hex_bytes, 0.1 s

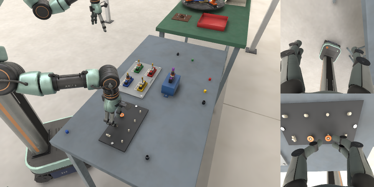R -111 634 484, 0 100 0, -41 0 -91, 25, tips 0 -21 145, 12 20 146, -12 21 147. L -278 518 1176, 0 100 0, 61 0 -79, 126, tips 0 75 145, 12 -74 147, -12 -74 147. Base. Camera 1512, 0 70 71, 100 0 0

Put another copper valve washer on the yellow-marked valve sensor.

7F27FE844800800800CDD800800800800800800800800800800800800800800800000800800800800800800800800800800800800
